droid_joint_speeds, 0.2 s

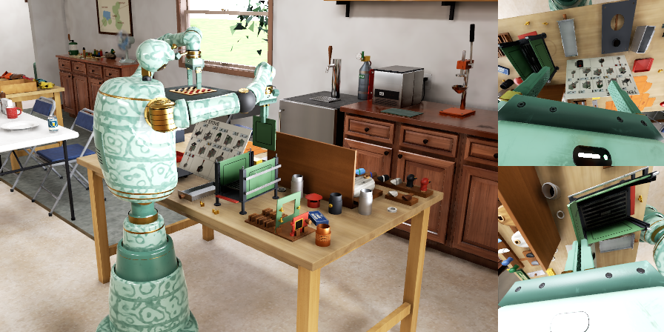R joints 101 9 -77 62 137 -133 -9, 553 -58 359, -1 0 -100, -93 -37 1, 3. L joints 145 44 -97 117 -87 122 -148, 310 171 499, 0 0 -100, 0 100 0, 110. Torso joints 378. Base. Camera -436 -2069 872, 39 87 -31, 91 -41 0

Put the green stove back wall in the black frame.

[-0.04, -0.30, 0.07, -0.41, -0.11, -0.06, -0.37, 1.00, 0.00, 0.01, 0.00, 0.00, 0.00, 0.00, -0.01, 0.00, 0.000, 0.000, 0.000, 0.00]
